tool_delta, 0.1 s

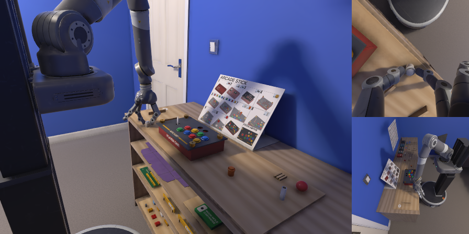R -152 432 1050, 0 100 0, -95 0 32, 25, tips 0 -26 176, 30 121 160, 0 22 178, -30 125 157. Base. Camera 477, 0 36 93, 100 -1 0

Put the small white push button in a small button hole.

R500500500500500500484t500504499i500500500m500491497r500496504 B500500500
